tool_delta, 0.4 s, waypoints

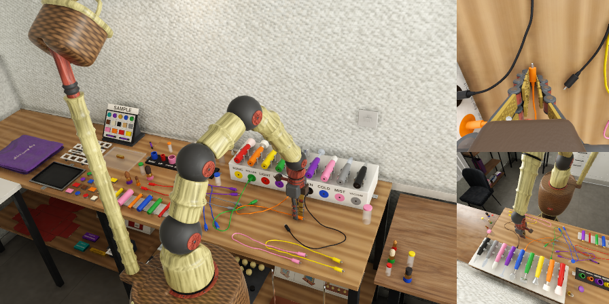R 143 1297 1385, -1 100 0, -54 -1 -84, 13. Base. Camera 1319, -6 57 82, 99 11 0

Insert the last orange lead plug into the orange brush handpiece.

R485501365501500473488
